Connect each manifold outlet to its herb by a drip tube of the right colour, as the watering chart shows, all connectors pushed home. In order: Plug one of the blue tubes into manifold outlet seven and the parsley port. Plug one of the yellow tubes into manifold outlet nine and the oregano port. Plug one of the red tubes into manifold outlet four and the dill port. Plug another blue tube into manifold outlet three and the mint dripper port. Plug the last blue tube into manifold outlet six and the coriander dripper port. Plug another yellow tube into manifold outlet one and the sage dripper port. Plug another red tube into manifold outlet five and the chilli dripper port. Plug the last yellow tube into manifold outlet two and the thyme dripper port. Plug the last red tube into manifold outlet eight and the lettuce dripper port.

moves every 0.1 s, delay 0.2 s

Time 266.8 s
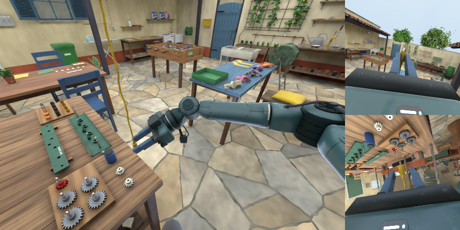C536 R473586323417551478527502404040e586549303 L472402324537469588592500461013e413481259 E500535

R500500500500500500460
hold
hold
hold
hold
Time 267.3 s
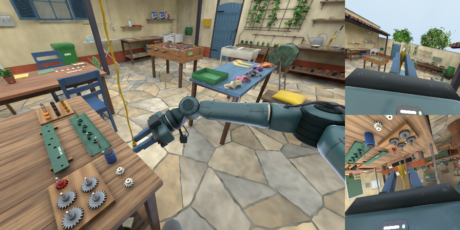C536 R473586323417551478527502404030e586549303 L472402324537469588592500461013e413481259 E500535

hold
hold
hold
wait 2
R506497499502499498500 L498507500498500501500
R513493498505497496500 L495516500496499501500
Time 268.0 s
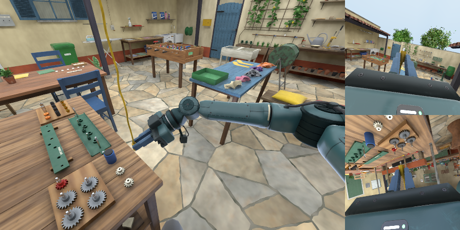C536 R473586323417551478527502404012e586549303 L472402324537469588592500461013e413481259 E500535

R523486498508494494500 L491530500492498501500
R532481497511491491500 L488542499488497502500
R541474496515488489500 L484554499484497503500
R547471495517486487500e522462486 L482562499482496504500e474518498
R550469495517486486500 L481566498481496504500e476520500
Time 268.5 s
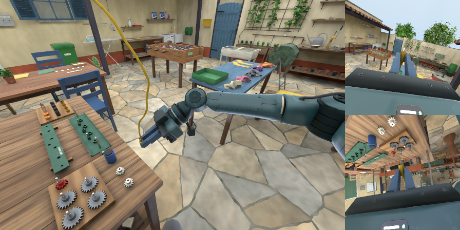C536 R481581322423560478534509407012e591542301 L468413324535479591593498464013e406484257 E500535

R551469495518486485500 L481566498481495504500e478519497
R551469496518486485500 L481566498480495504500e479518495
R551469496518486485500 L481566497480496504500e481517494
R551470497517486486500 L481566497481496504500e482518495
R551472497517485486500 L481566497481495504500e483519495
